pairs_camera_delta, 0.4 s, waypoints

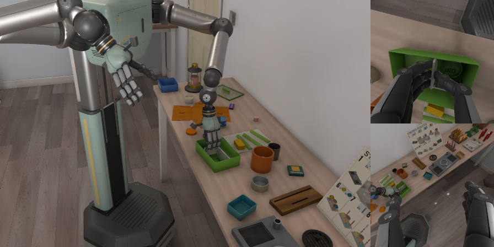R -123 -111 992, 65 72 24, -27 53 -80, 126, tips 0 -75 145, 23 74 147, 0 74 147, -23 74 147. L 116 102 1485, 8 94 32, -43 -26 87, 0, tips 0 10 144, 23 -5 146, 0 -5 146, -23 -6 146. Base. Camera 903, 1 -86 -51

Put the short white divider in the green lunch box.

R: position x=+0 y=+0 z=-1 rotation rx=-0.1 ry=+0.0 rz=+0.0 | L: position x=+0 y=+19 z=+11 grip=+1 thumb thumb_x=+0 thumb_y=-24 thumb_z=-15 index index_x=+0 index_y=+14 index_z=-6 middle middle_x=+0 middle_y=+14 middle_z=-6 ring ring_x=+0 ring_y=+12 ring_z=-5 | base forward=+0 left=+0 turn_left=+0.0
